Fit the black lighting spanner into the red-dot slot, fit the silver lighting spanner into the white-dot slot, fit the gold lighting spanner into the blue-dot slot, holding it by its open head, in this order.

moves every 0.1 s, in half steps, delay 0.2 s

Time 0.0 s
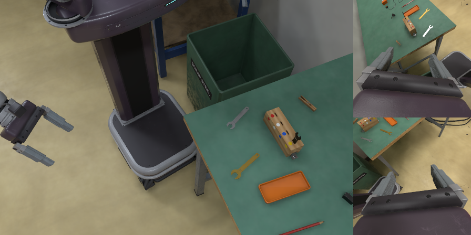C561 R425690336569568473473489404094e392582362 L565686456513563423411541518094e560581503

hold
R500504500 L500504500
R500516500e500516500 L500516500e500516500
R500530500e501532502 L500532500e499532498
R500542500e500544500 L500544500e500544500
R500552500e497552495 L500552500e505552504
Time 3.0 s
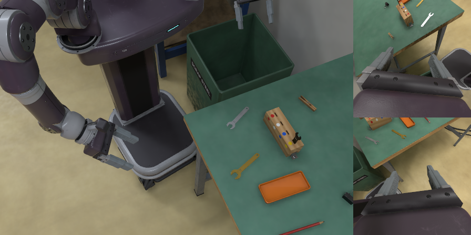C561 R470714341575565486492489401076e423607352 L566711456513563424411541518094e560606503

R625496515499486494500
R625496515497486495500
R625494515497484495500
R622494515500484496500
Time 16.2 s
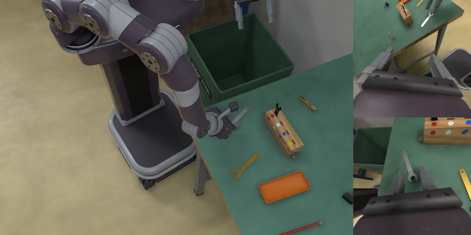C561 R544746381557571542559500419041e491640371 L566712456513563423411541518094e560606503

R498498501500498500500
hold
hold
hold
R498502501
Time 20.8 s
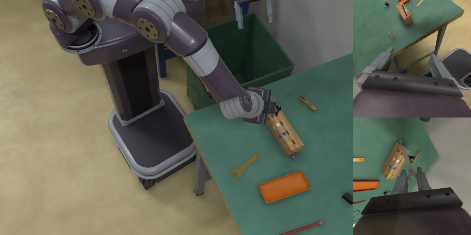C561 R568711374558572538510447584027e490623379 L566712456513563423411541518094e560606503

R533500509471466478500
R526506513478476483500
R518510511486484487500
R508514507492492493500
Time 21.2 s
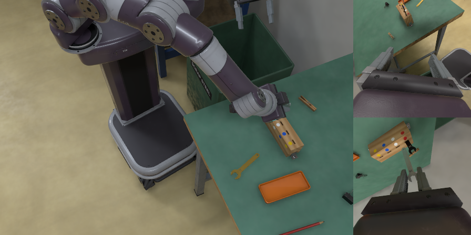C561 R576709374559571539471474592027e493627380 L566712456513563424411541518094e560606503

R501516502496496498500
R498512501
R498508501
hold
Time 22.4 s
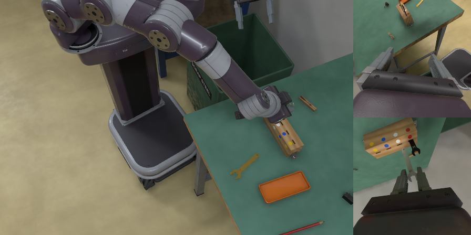C561 R579714376559571538462483591027e495632381 L566712456513563423411541518094e560606503

R497502490
R496502493
R496506498
R498506501
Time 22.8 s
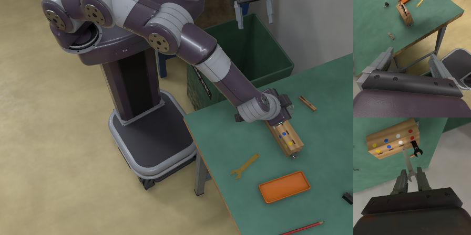C561 R578715373559571538462483591027e495634379 L566712456513563424411541518094e560606503

R498504501
R498502501
R496502500
R496502500
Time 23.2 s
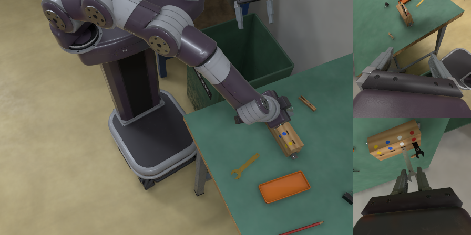C561 R579717373559571538462483591027e495635379 L566712456513563423411541518094e560606503

R498502501
R498502501
R498502501
R498502501
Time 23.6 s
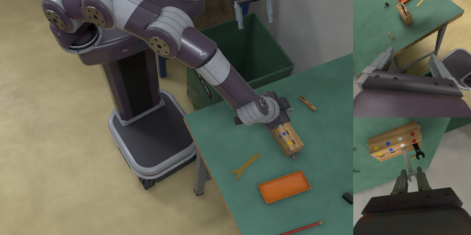C561 R578718373559571538462483591027e495636379 L566712456513563423411541518094e560606503

R499502503498502501500
R499500503498502504500
R498498501
hold
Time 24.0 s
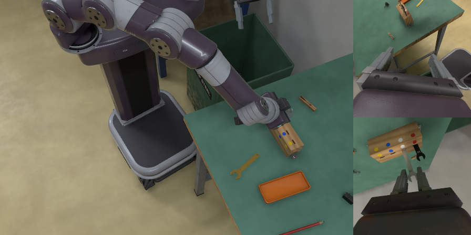C561 R579719374559572537463483591027e495637380 L566712456513563424411541518094e560606503

hold
R497508499
R497518499
R496524500
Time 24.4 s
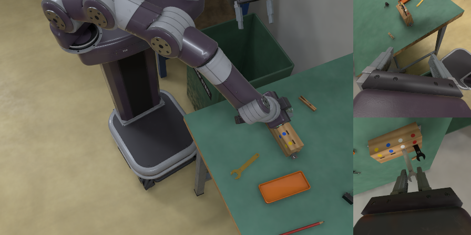C561 R579719374558572537463483591027e496637380 L566712456513563423411541518094e560606503

R496526500
R497526499
R498522501
R497516502
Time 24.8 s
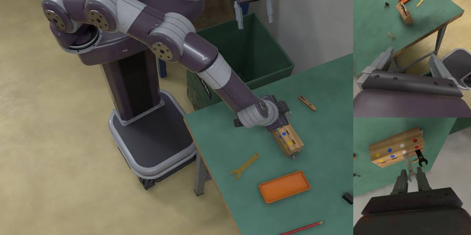C561 R579725373558572537463483591027e496642379 L566712456513563424411541518094e560606503

R497508499499500498510
R497504499500500500505
hold
hold
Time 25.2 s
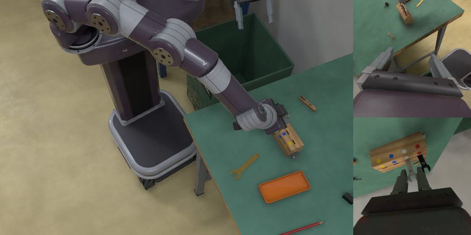C561 R579728373558572537463483591037e496645379 L566712456513563423411541518094e560606503

hold
hold
R480488493502502499500
R463480484504506502500
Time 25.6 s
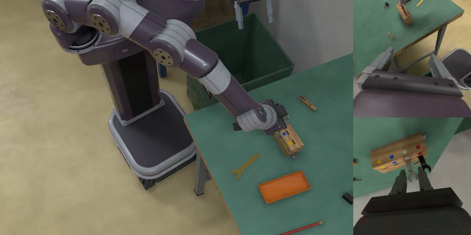C561 R579729373558572537463483591032e496645379 L566712456513563423411541518094e560606503

R455476478515520510500
R451478475528534516503
R454488469536546523500
R460500468541554527503
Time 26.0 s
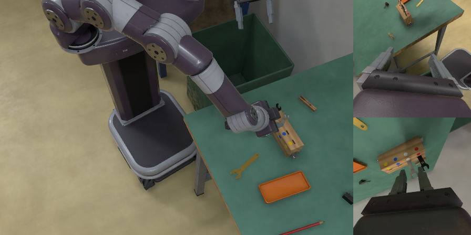C561 R570724369559572536479470593035e492636376 L566711456513563423411541518094e560606503

R466510466544556528500
R471514466544556528503
R473514465544556528500
R471516466544556528503
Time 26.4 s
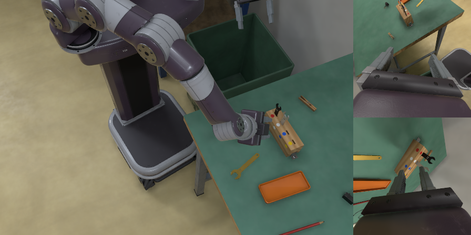C561 R563726361560572534525442578041e489635371 L566712456513563423411541518094e560606503

R471516466543556526500
R471516466543556526500
R471516466543556526500
R473518465543556526500
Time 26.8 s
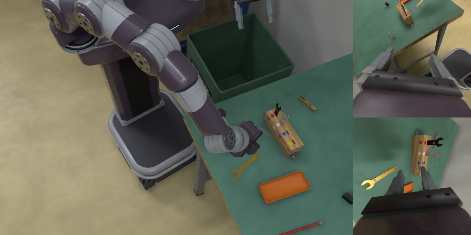C561 R558729355559573533560432542044e487636367 L566712456513563423411541518094e560606503

R472516463544558528500
R471516466544556528503
R472516468543556526500
R472514468543558526500
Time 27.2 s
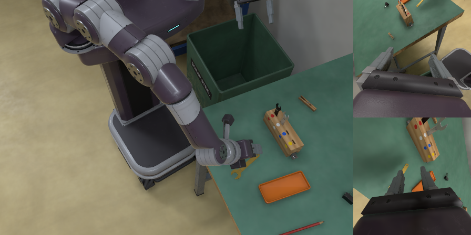C561 R552734347558575532581442488044e484639362 L566712456513563423411541518094e560606503

R472514468543556526500
R473516469540554525500
R480520474535546524500
R487524482529538518500
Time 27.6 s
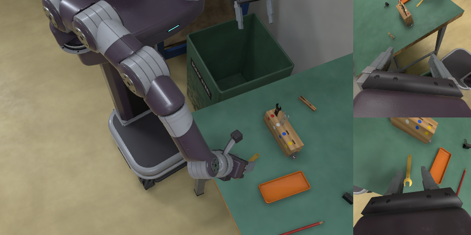C561 R546737340557575532574470439047e481643358 L566712456513563423411541518094e560606503

R493526492521528513500
R499522498514520508500
R500518500510514506500
R499514503506510503500
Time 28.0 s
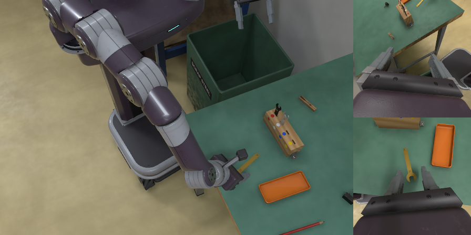C561 R544743337556576533557494418047e480649356 L566712456513563424411541518094e560606503

R499510503504508502500
R500506500
R500502500501502502500
hold
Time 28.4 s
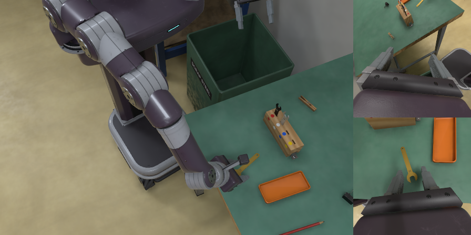C561 R544746337556576532551499414047e480653356 L566712456513563424411541518094e560606503

hold
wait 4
R497500502
R495504503
R496508505
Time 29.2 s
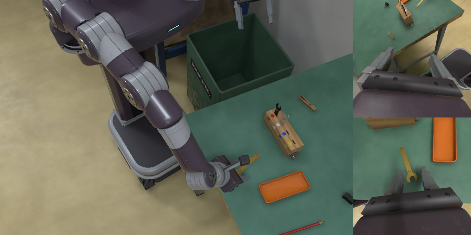C561 R544747337555577532550500414047e480653356 L566712456513563423411541518094e560606503

R496510505499498498500
R496508505
R496506505
R497506502
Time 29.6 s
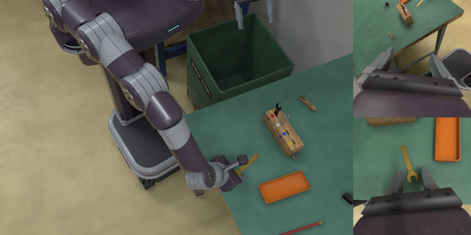C561 R544749338555577533551500414047e480655356 L566712456513563423411541518094e560606503

R498506501
R499504498
R497504499
R498498501
